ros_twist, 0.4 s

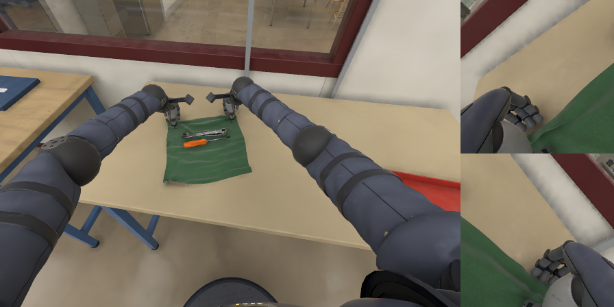R 765 -111 15, 0 0 -100, 99 13 0, 34, tips 14 22 124, 21 71 125, 4 72 125, -12 72 121, -28 74 110. L 767 108 15, 0 1 -100, -99 12 0, 34, tips 15 -22 124, 21 -71 125, 4 -71 125, -12 -72 122, -28 -74 109. Base. Camera 121 -12 587, 61 -10 -79, -16 -99 0

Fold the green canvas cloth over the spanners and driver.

right_twist: {linear: {x: 0.002, y: -0.001, z: -0.002}, angular: {x: 0.00, y: 0.00, z: 0.00}}
right_gripper: {position: 0.023}
right_thumb: {thumb_x: -0.002, thumb_y: 0.016, thumb_z: 0.000}
right_index: {index_x: 0.000, index_y: -0.021, index_z: -0.002}
right_middle: {middle_x: 0.000, middle_y: -0.016, middle_z: 0.000}
right_ring: {ring_x: 0.001, ring_y: -0.019, ring_z: 0.000}
right_little: {little_x: 0.000, little_y: -0.020, little_z: -0.002}
left_twist: {linear: {x: -0.001, y: 0.002, z: -0.003}, angular: {x: 0.00, y: 0.00, z: 0.00}}
left_gripper: {position: 0.013}
left_thumb: {thumb_x: -0.001, thumb_y: -0.014, thumb_z: -0.001}
left_index: {index_x: 0.000, index_y: 0.016, index_z: 0.001}
left_middle: {middle_x: 0.000, middle_y: 0.018, middle_z: 0.001}
left_ring: {ring_x: 0.000, ring_y: 0.024, ring_z: 0.000}
left_little: {little_x: 0.000, little_y: 0.022, little_z: 0.000}
cmd_vel: {linear: {x: 0.000, y: 0.000}, angular: {z: 0.000}}
